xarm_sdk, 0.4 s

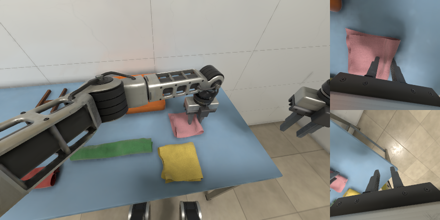R 318 -370 130, 0 0 -100, -52 -85 0, 30. L 436 -124 13, -1 4 -100, 15 -99 -4, 32. Base. Head 0 49. Camera 118 0 443, 66 0 -75, 0 -100 0
right.set_servo_cartesian([318.0, -369.6, 130.1, 179.8, 0.0, -31.5])
right.set_gripper_position(234)
left.set_servo_cartesian([436.3, -124.4, 13.5, -177.6, 0.0, 8.4])
left.set_gripper_position(248)
base.move(0.0, 0.0, 0.0)
head.move(0.0, 48.7)

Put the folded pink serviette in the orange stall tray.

right.set_servo_cartesian([318.2, -369.5, 130.2, 179.8, 0.0, -31.5])
left.set_servo_cartesian([436.2, -119.4, 11.5, -177.6, 0.0, 8.5])
left.set_gripper_position(187)
base.move(-0.1, 0.0, 0.0)
head.move(-0.1, 48.7)
